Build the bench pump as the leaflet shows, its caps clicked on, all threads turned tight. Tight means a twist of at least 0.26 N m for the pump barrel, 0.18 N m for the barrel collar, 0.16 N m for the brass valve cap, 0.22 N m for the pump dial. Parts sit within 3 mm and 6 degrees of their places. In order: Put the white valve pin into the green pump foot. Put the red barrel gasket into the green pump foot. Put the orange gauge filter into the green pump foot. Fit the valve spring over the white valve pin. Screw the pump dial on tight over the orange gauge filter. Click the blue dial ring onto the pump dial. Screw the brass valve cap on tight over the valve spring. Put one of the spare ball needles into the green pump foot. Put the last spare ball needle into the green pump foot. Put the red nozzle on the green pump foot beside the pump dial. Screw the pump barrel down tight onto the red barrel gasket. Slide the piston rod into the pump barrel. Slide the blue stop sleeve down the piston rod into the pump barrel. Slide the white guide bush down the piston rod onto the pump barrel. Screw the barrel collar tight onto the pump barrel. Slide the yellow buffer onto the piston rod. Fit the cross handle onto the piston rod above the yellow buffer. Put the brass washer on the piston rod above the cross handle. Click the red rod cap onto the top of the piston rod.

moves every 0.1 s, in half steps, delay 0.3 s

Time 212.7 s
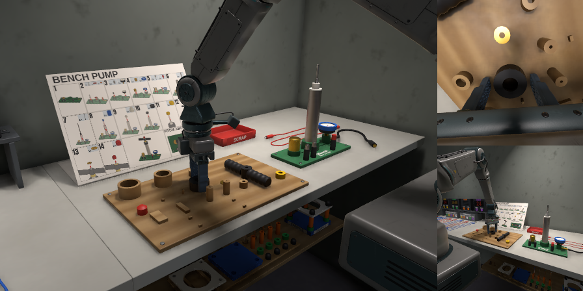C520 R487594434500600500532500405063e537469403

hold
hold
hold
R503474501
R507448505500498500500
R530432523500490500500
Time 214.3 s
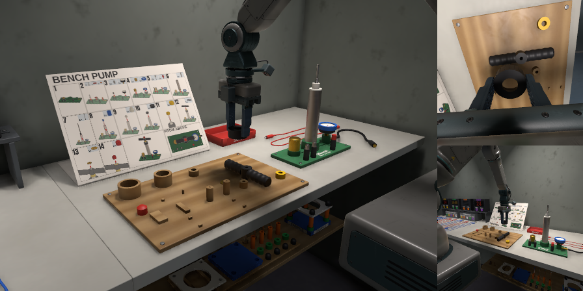C520 R513565454499600500561500421049e563451408

R572442557500474500500
R575442558500474500500
R575442558500474500500
R575440558500474500500
R574442556502474499500
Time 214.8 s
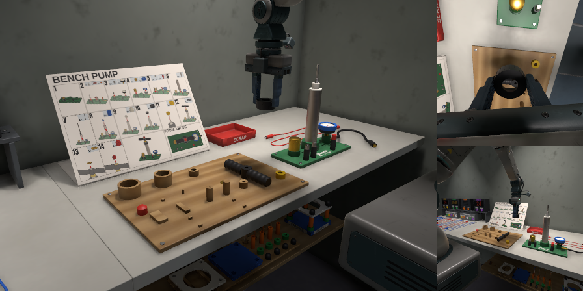C520 R530551468499600500576501435049e577445410

R574442556501474497500
R575442558499474498500
R573442559500474500500
R575444558500474500500
R574444556500474500500
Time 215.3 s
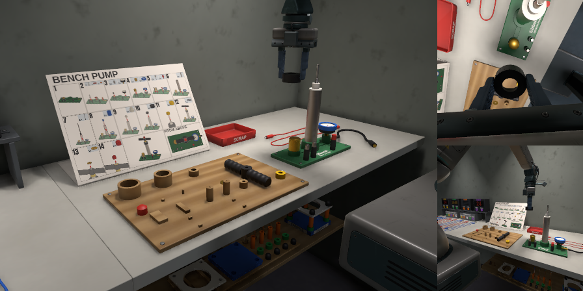C520 R551535484500600500590500457049e589443411

R571452554500474500500
R552484540500482500500
R530516523500490500500
R510524511
R502510504502498499500
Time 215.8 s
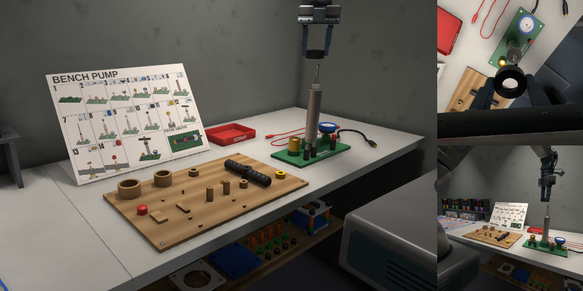C520 R568522498499600500597501477049e597446416

hold
hold
R499510498
R500518500
R500526500
